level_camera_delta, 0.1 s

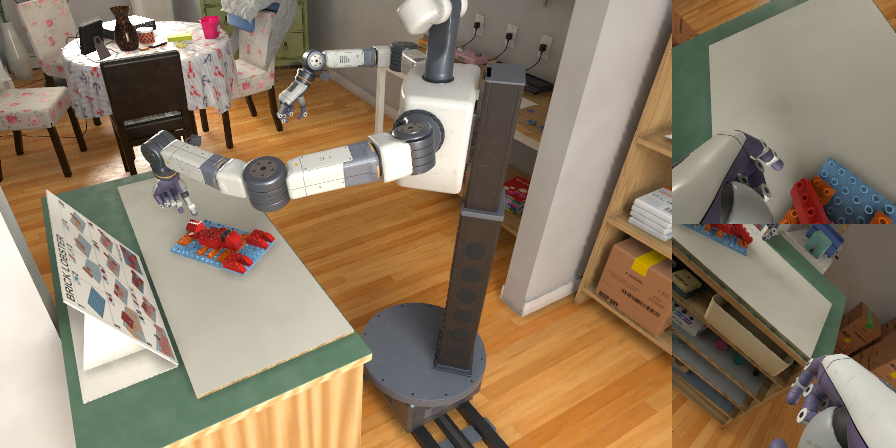R -158 761 1682, 0 100 0, -83 0 -56, 21, tips 17 22 107, 17 72 108, 6 44 74, -10 40 66, -21 39 60. L -422 798 1181, 36 92 -17, 63 -37 -68, 53, tips 15 -1 124, 15 -93 125, 6 -44 75, -10 -40 66, -22 -39 60. Base. Camera 888, 0 58 81, 100 1 0

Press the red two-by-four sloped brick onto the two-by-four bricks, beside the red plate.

R500500500500500500501t500499500i499500500m500500500r500500500l500500500 L500501499500500500499t500500501i500500500m500500500r500500500l500500500 B500500500
